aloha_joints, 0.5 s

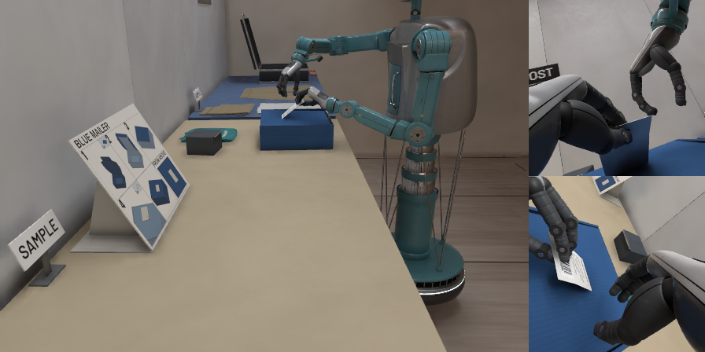R joints 88 40 -80 101 70 -58 21, 552 -104 183, 2 2 -100, 74 67 3, 40, tips 16 19 125, 21 74 125, 4 75 125. L joints 5 1 -28 112 -8 -10 27, 509 -13 161, 70 -57 -43, -55 -3 -84, 0, tips 16 -40 124, 21 -51 124, 4 -52 124. Torso joints 294. Base. Camera 570 1845 503, 5 -94 -34, -100 -4 -2
[0.093, 0.022, -0.481, 1.947, -0.136, -0.168, 0.478, 0.00, 0.016, -0.040, 0.124, 0.021, -0.051, 0.124, 0.004, -0.052, 0.124, 1.539, 0.703, -1.404, 1.757, 1.230, -1.011, 0.365, 0.42, 0.016, 0.019, 0.125, 0.021, 0.074, 0.125, 0.004, 0.075, 0.125, 0.294, 0.000, 0.000, 0.000]

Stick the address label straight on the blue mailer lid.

[0.061, 0.022, -0.482, 1.953, -0.135, -0.186, 0.478, 0.00, 0.020, -0.050, 0.121, 0.020, -0.042, 0.120, 0.005, -0.049, 0.122, 1.539, 0.703, -1.404, 1.757, 1.230, -1.011, 0.365, 0.42, 0.016, 0.019, 0.125, 0.021, 0.074, 0.125, 0.004, 0.075, 0.125, 0.294, 0.000, 0.000, 0.000]
